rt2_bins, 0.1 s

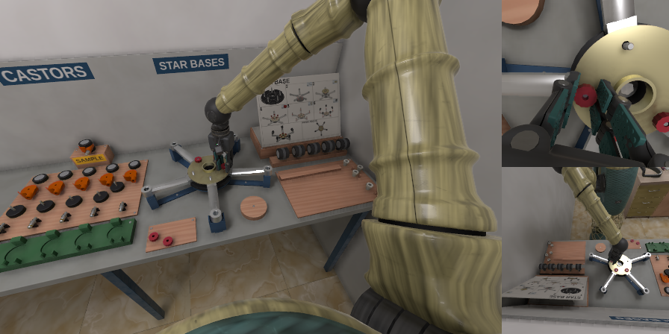R 729 -186 95, 0 0 -100, 65 76 0, 26. Base. Head -24 42. Camera 127 -35 624, 68 -30 -66, -40 -91 0

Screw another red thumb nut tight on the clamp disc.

0 128 128 128 128 128 86 216 128 128 128 128 128
